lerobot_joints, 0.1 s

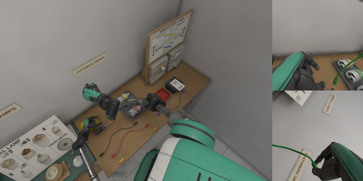R joints 69 27 -38 114 2 -93 -33, 587 -193 476, 62 -74 -26, 77 63 4, 1, tips 14 35 125, 16 58 127, 7 45 66, -10 42 59, -22 41 53. L joints 52 4 -35 62 68 -56 15, 597 -108 152, -28 -71 -65, -93 37 -1, 20, tips 15 -22 124, 15 -71 125, 6 -43 74, -10 -40 66, -21 -39 60. Torso joints 290. Base. Camera 162 44 1053, 29 -47 -84, -88 -48 -4
{"right_j1.pos": 68.5, "right_j2.pos": 26.9, "right_j3.pos": -38.1, "right_j4.pos": 113.5, "right_j5.pos": 1.8, "right_j6.pos": -93.2, "right_j7.pos": -32.9, "right_grip.pos": 1, "right_thumb_x.pos": 13.9, "right_thumb_y.pos": 35.1, "right_thumb_z.pos": 124.9, "right_index_x.pos": 15.6, "right_index_y.pos": 58.0, "right_index_z.pos": 126.5, "right_middle_x.pos": 6.7, "right_middle_y.pos": 44.6, "right_middle_z.pos": 66.4, "right_ring_x.pos": -9.8, "right_ring_y.pos": 41.9, "right_ring_z.pos": 58.6, "right_little_x.pos": -21.7, "right_little_y.pos": 40.7, "right_little_z.pos": 53.2, "left_j1.pos": 51.7, "left_j2.pos": 3.5, "left_j3.pos": -34.5, "left_j4.pos": 61.6, "left_j5.pos": 67.8, "left_j6.pos": -55.8, "left_j7.pos": 14.8, "left_grip.pos": 21, "left_thumb_x.pos": 14.8, "left_thumb_y.pos": -22.4, "left_thumb_z.pos": 124.3, "left_index_x.pos": 15.5, "left_index_y.pos": -70.9, "left_index_z.pos": 125.2, "left_middle_x.pos": 6.2, "left_middle_y.pos": -43.4, "left_middle_z.pos": 74.2, "left_ring_x.pos": -10.0, "left_ring_y.pos": -40.1, "left_ring_z.pos": 66.1, "left_little_x.pos": -21.3, "left_little_y.pos": -39.0, "left_little_z.pos": 59.7, "t1.pos": 290.3, "forward.pos": 0.0, "left.pos": 0.0, "turn_left.pos": 0.0}

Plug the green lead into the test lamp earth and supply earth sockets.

{"right_j1.pos": 68.5, "right_j2.pos": 26.9, "right_j3.pos": -38.1, "right_j4.pos": 113.5, "right_j5.pos": 1.8, "right_j6.pos": -93.2, "right_j7.pos": -32.9, "right_grip.pos": 0, "right_thumb_x.pos": 15.0, "right_thumb_y.pos": 43.5, "right_thumb_z.pos": 122.7, "right_index_x.pos": 16.7, "right_index_y.pos": 49.7, "right_index_z.pos": 124.1, "right_middle_x.pos": 6.7, "right_middle_y.pos": 44.6, "right_middle_z.pos": 66.5, "right_ring_x.pos": -9.9, "right_ring_y.pos": 41.9, "right_ring_z.pos": 58.5, "right_little_x.pos": -21.4, "right_little_y.pos": 40.6, "right_little_z.pos": 53.3, "left_j1.pos": 50.4, "left_j2.pos": 2.7, "left_j3.pos": -33.9, "left_j4.pos": 60.8, "left_j5.pos": 69.2, "left_j6.pos": -55.5, "left_j7.pos": 14.7, "left_grip.pos": 13, "left_thumb_x.pos": 14.8, "left_thumb_y.pos": -29.4, "left_thumb_z.pos": 123.3, "left_index_x.pos": 15.5, "left_index_y.pos": -65.9, "left_index_z.pos": 124.2, "left_middle_x.pos": 6.2, "left_middle_y.pos": -43.4, "left_middle_z.pos": 73.2, "left_ring_x.pos": -10.1, "left_ring_y.pos": -40.2, "left_ring_z.pos": 65.4, "left_little_x.pos": -21.3, "left_little_y.pos": -39.0, "left_little_z.pos": 58.7, "t1.pos": 290.3, "forward.pos": 0.0, "left.pos": -0.1, "turn_left.pos": 0.0}
